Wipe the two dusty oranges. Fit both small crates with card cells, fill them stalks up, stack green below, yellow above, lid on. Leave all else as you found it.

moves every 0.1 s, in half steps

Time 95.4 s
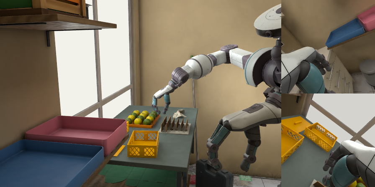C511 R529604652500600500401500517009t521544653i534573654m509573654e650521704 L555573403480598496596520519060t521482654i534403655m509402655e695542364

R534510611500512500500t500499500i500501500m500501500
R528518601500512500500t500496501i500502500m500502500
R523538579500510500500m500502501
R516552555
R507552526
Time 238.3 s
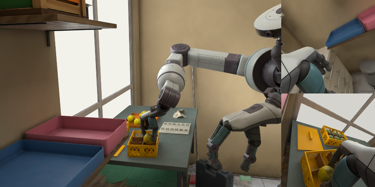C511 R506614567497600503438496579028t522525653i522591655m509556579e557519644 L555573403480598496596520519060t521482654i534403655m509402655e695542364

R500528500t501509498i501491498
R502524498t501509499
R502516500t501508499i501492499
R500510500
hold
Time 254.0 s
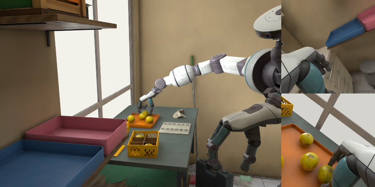C511 R504629736496600500401496514036t521519653i522597655m509554593e633536702 L555573403480598496596520519060t521482654i534403655m509402655e695543364

hold
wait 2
Rt500503500i500497500
Rt500506500i500494500
hold
Rt500499500i500499500
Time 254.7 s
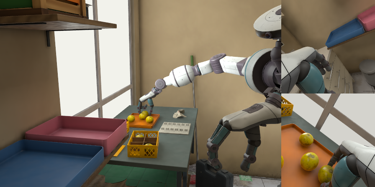C511 R504629736496600500401496514031t521522653i522594655m509554593e633536702 L555573403480598496596520519060t521482654i534403655m509402655e695543364

Rt501504499i501494499m500500499
Rt501510498i502488498m500500496
Rt501515498i502485498
Rm500500496
R498502500t500515498i501486498m500500496
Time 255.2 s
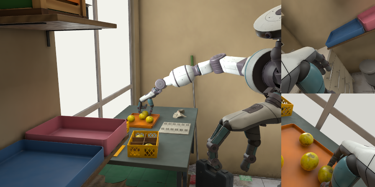C511 R504629736496600500401496514028t522524653i522591655m509554588e633536702 L555573403480598496596520519060t521482654i534403655m509402655e695543364

R498500500m500500496
R500494500m500500496
R500472500
R500442498t501514498m500500496
R500412490500494500500
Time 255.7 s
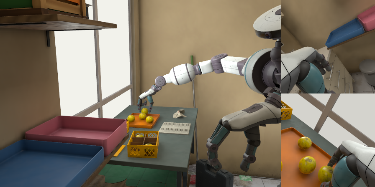C511 R503622735496600500401496513028t521524653i522591655m509554582e635536703 L555573403480598496596520519060t521482654i534403655m509402655e695543364

R501402474500488500500m500500496
R500422442500484500500
R501452410500482500500i502486497m500501498
R502480390500482500500e524506503
R502492386498482500500
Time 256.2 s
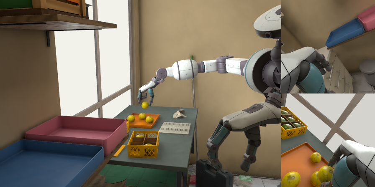C511 R504607719495600501400495501028t521524653i522591655m509555579e643538704 L555573403480598496596520519060t521482654i534403655m509402655e695543364

R504498384498484500500
R506500384498484498500
R504496384498484500500
R502496384498482500500
R502500384498482500500
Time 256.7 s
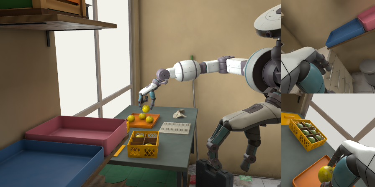C511 R505607686495600500401496485028t521524653i522591654m509555579e645539704 L555573403480598496596520519060t521482654i534403655m509402655e695542364

R502498384498484500500
R504498386498484500500
R504496386498484500500e476486497
R504496386498482500500
R502498386500484500500
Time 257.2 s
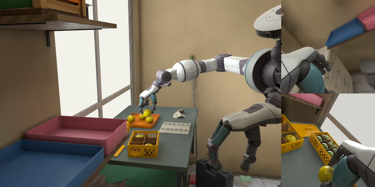C511 R506606657495600499405495470028t521524653i522591654m509555579e640535704 L555573403480598496596520519060t521482654i534403655m509402655e695543364

R502496386500484500500
R502498384498484498500
R504498384498482498500
R504496386498482500500e448494488
R504496386498484500500e450506488
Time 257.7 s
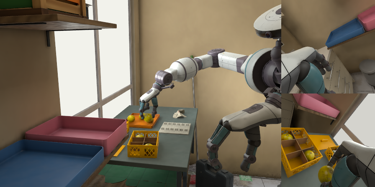C511 R506605629496600499410496457028t521524653i522591654m509555579e627527700 L555573403480598496596520519060t521482654i534403655m509402655e695543364

R504500382498484500500e441498482
R503496376498482502500e433478475
R502496384498484500500e431476471
R502496386500484500500
R504498390500484500500
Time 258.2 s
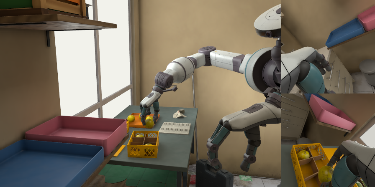C511 R507605597496600498417496444028t521524653i522591654m509555579e610523694 L555573403480598496596520519060t521482654i534403655m509402655e695542364

R504506402498484500500
R503514418498486500500
R502526448
R501532476
R500524494
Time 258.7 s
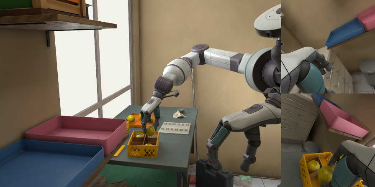C511 R508610582497600498421496438028t521524653i522591654m509555579e597520686 L555573403480598496596520519060t521482654i534403655m509402655e695542364

hold
hold
hold
R500512504t502513498i502488498m500501500e502510502
R500528506t502511498i501489498e498520502
